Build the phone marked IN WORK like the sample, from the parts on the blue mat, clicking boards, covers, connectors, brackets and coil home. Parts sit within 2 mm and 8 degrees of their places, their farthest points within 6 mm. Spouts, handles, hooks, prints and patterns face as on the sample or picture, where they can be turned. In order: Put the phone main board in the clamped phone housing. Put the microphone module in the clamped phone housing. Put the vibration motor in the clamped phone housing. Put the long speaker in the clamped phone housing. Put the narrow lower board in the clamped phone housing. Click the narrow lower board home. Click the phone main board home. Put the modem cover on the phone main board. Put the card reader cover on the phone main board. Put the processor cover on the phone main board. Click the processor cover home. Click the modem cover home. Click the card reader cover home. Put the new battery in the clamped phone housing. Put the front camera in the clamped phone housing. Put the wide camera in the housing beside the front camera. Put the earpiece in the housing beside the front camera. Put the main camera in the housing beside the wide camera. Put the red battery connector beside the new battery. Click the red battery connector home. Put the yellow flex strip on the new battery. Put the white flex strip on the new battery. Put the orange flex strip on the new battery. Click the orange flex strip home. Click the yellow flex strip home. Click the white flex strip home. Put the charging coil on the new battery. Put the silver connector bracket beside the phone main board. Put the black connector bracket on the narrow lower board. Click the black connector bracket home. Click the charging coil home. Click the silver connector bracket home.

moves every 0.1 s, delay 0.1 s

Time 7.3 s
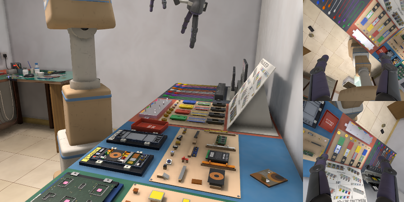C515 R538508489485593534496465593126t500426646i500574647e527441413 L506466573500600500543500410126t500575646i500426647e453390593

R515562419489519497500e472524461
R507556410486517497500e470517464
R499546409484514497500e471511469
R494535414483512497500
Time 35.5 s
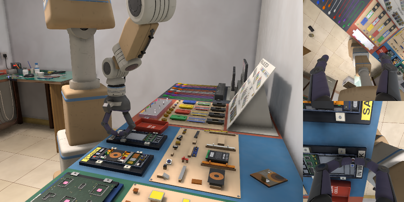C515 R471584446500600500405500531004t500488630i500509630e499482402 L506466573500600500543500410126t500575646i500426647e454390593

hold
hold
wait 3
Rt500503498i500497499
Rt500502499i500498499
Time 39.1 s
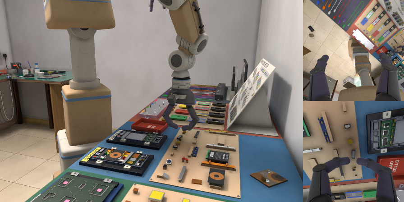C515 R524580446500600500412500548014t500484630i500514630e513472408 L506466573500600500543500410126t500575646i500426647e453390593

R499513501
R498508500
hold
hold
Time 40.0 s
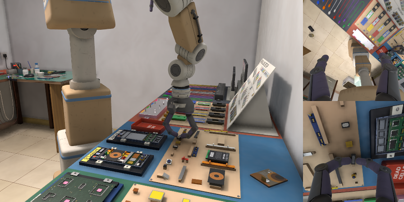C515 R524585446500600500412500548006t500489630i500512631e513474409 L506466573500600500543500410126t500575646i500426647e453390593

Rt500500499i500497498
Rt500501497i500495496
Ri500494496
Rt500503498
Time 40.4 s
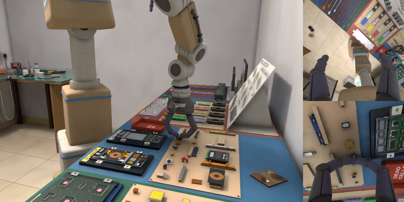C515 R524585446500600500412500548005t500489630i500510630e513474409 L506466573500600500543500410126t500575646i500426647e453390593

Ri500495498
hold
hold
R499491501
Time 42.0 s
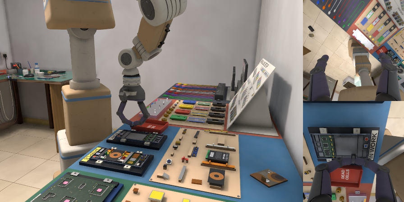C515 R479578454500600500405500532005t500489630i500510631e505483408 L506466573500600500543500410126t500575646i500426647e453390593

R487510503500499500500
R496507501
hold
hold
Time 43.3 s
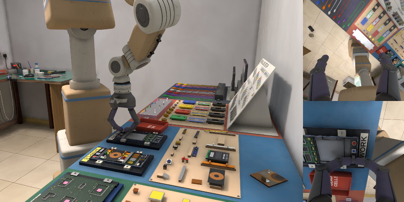C515 R475584455500600500405500531005t500489630i500510630e503486410 L506466573500600500543500410126t500575646i500426647e453390592

R499499500
hold
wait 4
Rt500502499i500497499
Rt500501500i500499500
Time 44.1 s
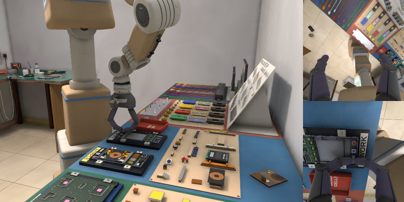C515 R475584455500600500405500531005t500489630i500510630e503486410 L506466573500600500543500410126t500575646i500426647e454390592

Rt500498500i500502500
Rt500496500i500504500
Ri500505500
Rt500497500
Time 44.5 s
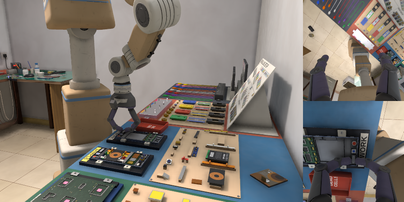C515 R475584455500600500405500531011t500486630i500513630e503486410 L506466573500600500543500410126t500575646i500426647e453390592

hold
hold
R499495501i500501500
R499488500
R505484496500504499500
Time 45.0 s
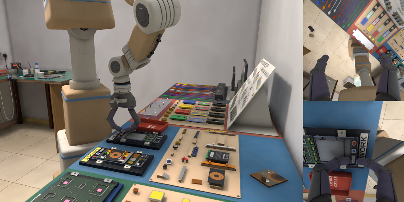C515 R475582455500600500405500531014t500484630i500515630e503485409 L506466573500600500543500410126t500575646i500426647e453390592

R515484489500513499500
R525488481500521500500
R532494476500527500500
R536498474500530500500
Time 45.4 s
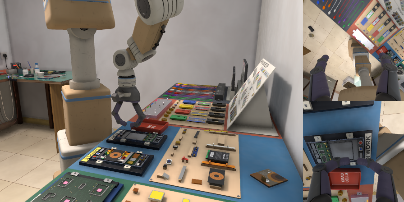C515 R483577449500600500414500551015t500484630i500515630e504477401 L506466573500600500543500410126t500575646i500426647e454390592

R538499473500531500500
R539498473500531500500
R538498473500531500500
R537498473500531500500
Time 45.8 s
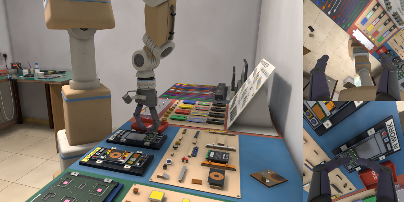C515 R500577438500600500446500584015t500484630i500515630e504468395 L506466573500600500543500410126t500575646i500426647e453390593

R537499473499531500500
R538499472499531500500
R537498474500530499500
R537498474500529499500
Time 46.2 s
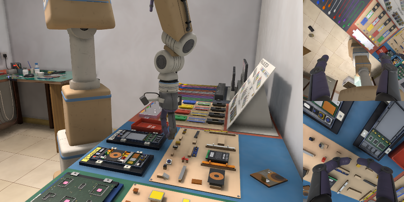C515 R517577426499600500489500599015t500484630i500515630e504464393 L506466573500600500543500410126t500575646i500426647e453390593

R532499477500526499500
R525500482500521500500
R516502488499514500500
R510503493499509499500
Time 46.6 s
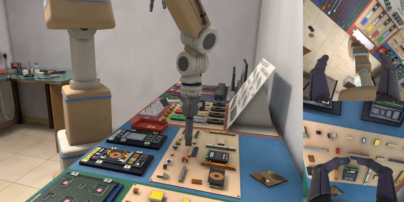C515 R530578418500600500524500597015t500484630i500515630e505464394 L506466573500600500543500410126t500575646i500426647e453390593

hold
hold
R499498500500500500500
R499498500
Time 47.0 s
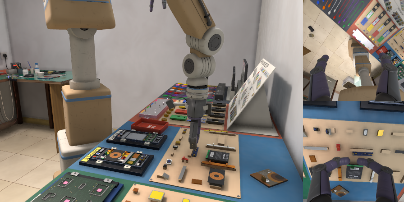C515 R532579416500600500529500596015t500484630i500515630e506464395 L506466573500600500543500410126t500575646i500426647e453390593

hold
R498500501500499501500t500501500i500499500
R499502500502499504500t500504498i500494497
R500505499504499507500t500502499i500498499
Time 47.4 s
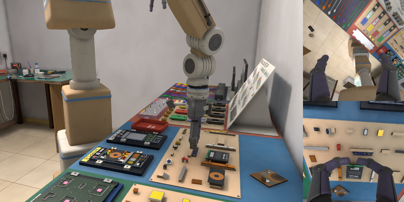C515 R532579416498600500529500596014t500485630i500515630e506465396 L506466573500600500543500410126t500575646i500426647e453390593

R500508499505499510500t500505498i500493497
R499511500506498513500t500500501i500500501
R500511500507498513500t500503499i500495498
R499509500506498511500t500498501i500503502
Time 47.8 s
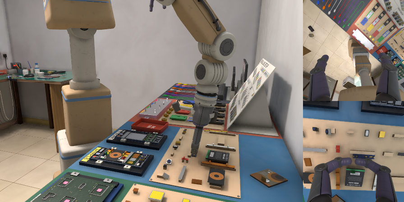C515 R532584416482598509527497596005t500488629i500510629e511473406 L506466573500600500543500410126t500575646i500426647e453390593

R499505500504499508500t500498501i500503502
R501501500502500504500
hold
hold
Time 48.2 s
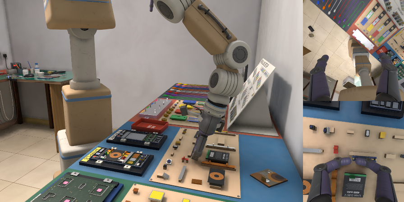C515 R532586416472595514526494596009t500487630i500513630e515479418 L506466573500600500543500410126t500575646i500426647e453390593

hold
R498497500500500500500
R498497501t500505500i500495500
R497497502
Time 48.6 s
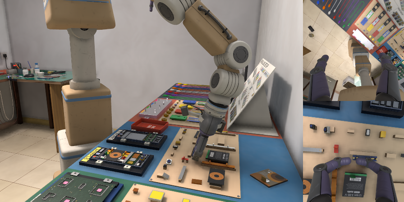C515 R532586416472595514526494596010t500486630i500513630e515479418 L506466573500600500543500410126t500575646i500426647e453390593

Rt500505500i500495500
R496497501t500504500i500495500
Rt500503500i500495500
Rt500501500i500499500
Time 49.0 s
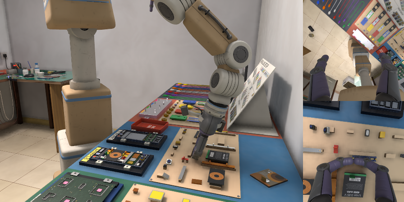C515 R532586416472595514526494596000t500493630i500507631e515478417 L506466573500600500543500410126t500575646i500426647e453390593

Rt500501499i500496498
Rt500504498i500493496
Rt500505497i500491495
Rt500503498i500494497
hold
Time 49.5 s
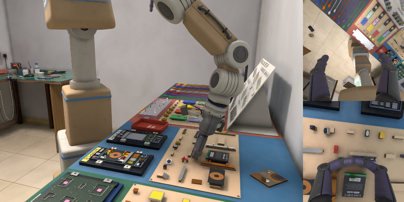C515 R532586416472595514526494596000t500493630i500505631e515478417 L506466573500600500543500410126t500575646i500426647e453390593

Rt500503498i500494497
R497497501t500504498i500493496
Rt500504497
Rt500505497i500492495
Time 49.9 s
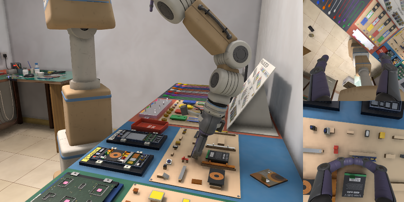C515 R532586416472595514526494596000t500493630i500505630e515478416 L506466573500600500543500410126t500575646i500426647e453390593

hold
hold
R497490501t500503498i500495497
R494483502t500501500i500498499
R485479506499500499500t500500499
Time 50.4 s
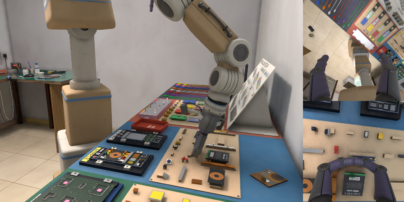C515 R531583417472595514526494596000t500493630i500505631e514475411 L506466573500600500543500410126t500575646i500426647e453390593

R475479511498500497500
R464484517497501495500i500498498
R454491523497501494500
R450496526497501493500
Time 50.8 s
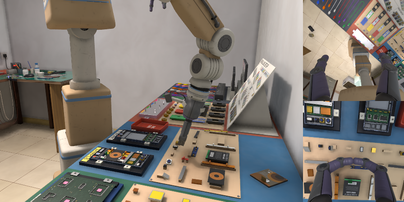C515 R517577422479597509527497596000t500492629i500506630e505466395 L506466573500600500543500410126t500575646i500426647e453390593

R450497527498501493500
R449498527498502493500
R450498525497502493500
R448498526497501493500
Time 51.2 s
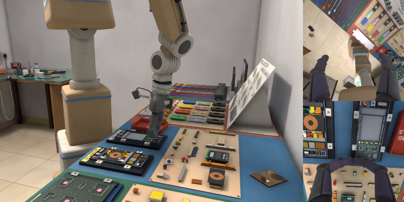C515 R497577433490599505529498596000t500492629i500506630e499467391 L506466573500600500543500410126t500575646i500426647e453390593

R450499525497501494500
R454501523497501494500
R461503520497501494500
R474506512498501496500
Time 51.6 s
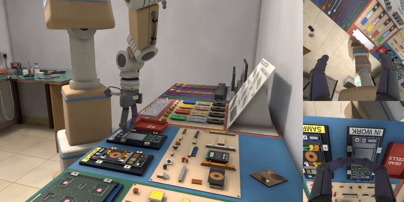C515 R478578442498600500530500595000t500492629i500506630e493476393 L506466573500600500543500410126t500575646i500426647e453390593

R486510505
R496508501
hold
hold
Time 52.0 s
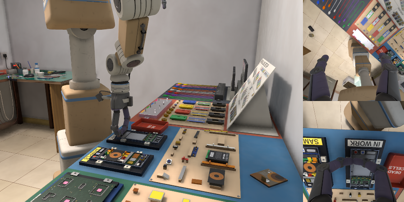C515 R475581443500600500531500595000t500492629i500506630e491480394 L506466573500600500543500410126t500575646i500426647e454390592

hold
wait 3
R500500500
hold
hold
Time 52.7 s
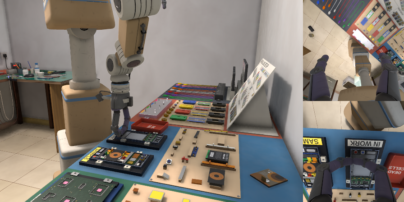C515 R475581443500600500531500595000t500492629i500506630e491480394 L506466573500600500543500410126t500575646i500426647e453390593

hold
R500492500t500501500i500499499
R503486498t500498500i500502500
R514488493t500494501i500507501
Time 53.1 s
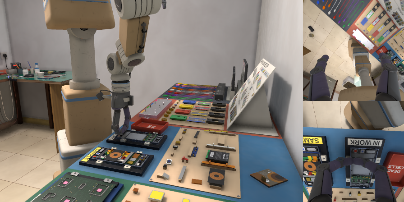C515 R476578443500600500531500595000t500492629i500506630e492478394 L506466573500600500543500410126t500575646i500426647e453390593

R526493487t500494501i500508501
R536497481
R542498478i500503500
R543498478
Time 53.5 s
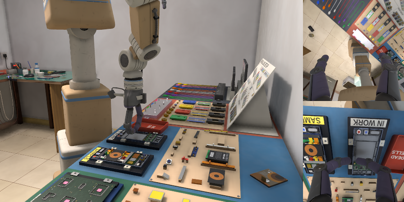C515 R491577436500600500531500595011t500486630i500514631e496470391 L506466573500600500543500410126t500575646i500426647e454390593

R544498478i500499500
R544499478t500501500i500499500
R544499478
R544498477
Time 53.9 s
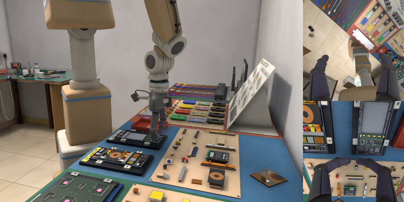C515 R510577426500600500531500595010t500486630i500513631e500465390 L506466573500600500543500410126t500575646i500426647e453390593

R544498478500499499500
R539499481
R533500484
R523501489499500500500
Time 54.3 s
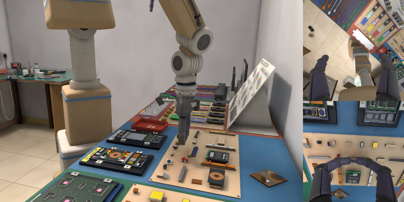C515 R528577418500600501530499595010t500487630i500513631e502465392 L506466573500600500543500410126t500575646i500426647e453390593

R514502493
R506501497e505502505
hold
hold
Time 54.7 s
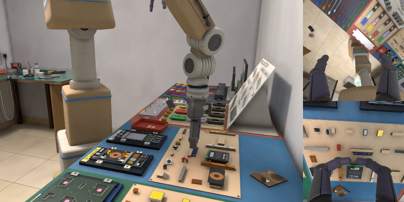C515 R532578416500600500530500595010t500487630i500513631e504466394 L506466573500600500543500410126t500575646i500426647e453390593

R498499500
hold
R498503500
R498508500
R498512501
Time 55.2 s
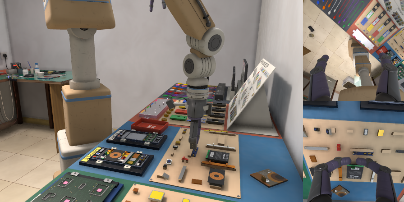C515 R532580416500600500530500595010t500487630i500513631e504467395 L506466573500600500543500410126t500575646i500426647e453390593

R498514501500501499500
R498512501
R498508501500501500500
R498503501
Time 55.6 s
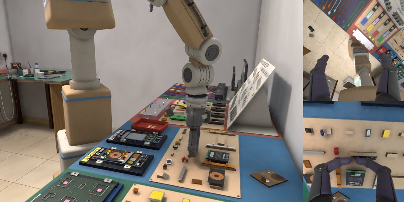C515 R532586416500600500531500595010t500487630i500513631e504471397 L506466573500600500543500410126t500575646i500426647e453390593

hold
hold
hold
R499498500
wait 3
Rt500505500i500495500
R499497500
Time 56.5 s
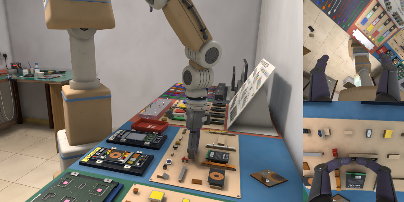C515 R531586416500600500531500595009t500487630i500513631e504472397 L506466573500600500543500410126t500575646i500426647e453390593

Ri500495500
Rt500504500i500495500
Rt500504500i500496500
Rt500501499i500497498
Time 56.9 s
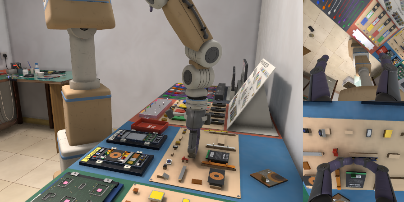C515 R531586416500600500531500595000t500492631i500508631e504471397 L506466573500600500543500410126t500575646i500426647e453390593

Rt500502497i500494496
Rt500504496i500491494
hold
Rt500505497
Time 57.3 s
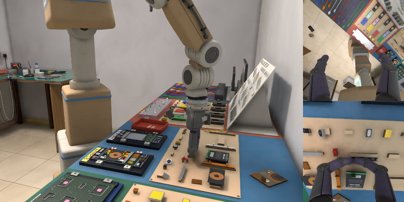C515 R531586416500600500531500595000t500492630i500507631e504471397 L506466573500600500543500410126t500575646i500426647e453390593

R499496501
R499493501
R499491500
R498490500
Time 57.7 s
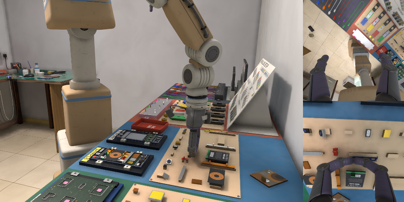C515 R531585416500600500531500595000t500492630i500507631e504470396 L506466573500600500543500410126t500575646i500426647e453390593

R498490500
R499492500
hold
R499497500
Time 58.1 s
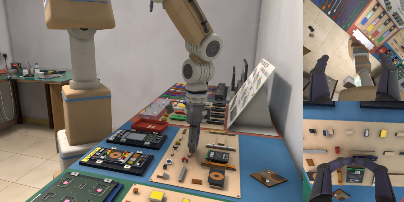C515 R532582416500600500531500595000t500492630i500507631e504468395 L506466573500600500543500410126t500575646i500426647e453390593

hold
hold
R498492501
R495485502
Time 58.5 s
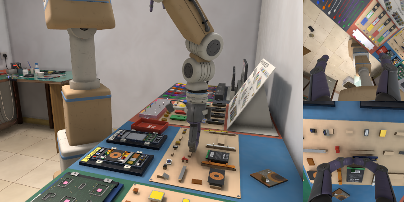C515 R531581416500600500531500595000t500492630i500507631e504467395 L506466573500600500543500410126t500575646i500426647e453390593

R483486508
R470491514
R460495520
R455497522
